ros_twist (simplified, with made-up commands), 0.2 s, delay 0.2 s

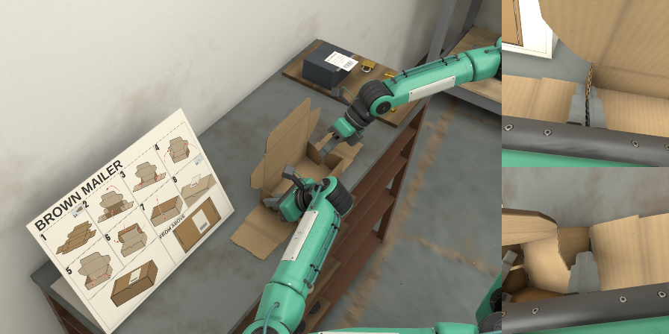R 662 -81 853, 32 54 -78, 7 -84 -54, 0. L 665 136 853, 77 5 -63, 7 -100 0, 2. Base. Camera 157 809 1891, 44 -52 -74, -76 -65 0

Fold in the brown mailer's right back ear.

right_twist: {linear: {x: 0.059, y: 0.069, z: -0.007}, angular: {x: -0.37, y: -0.04, z: -0.04}}
right_gripper: {position: 0.000}
left_twist: {linear: {x: 0.000, y: 0.002, z: 0.000}, angular: {x: 0.00, y: 0.00, z: 0.00}}
left_gripper: {position: 0.000}
cmd_vel: {linear: {x: 0.000, y: 0.000}, angular: {z: 0.00}}
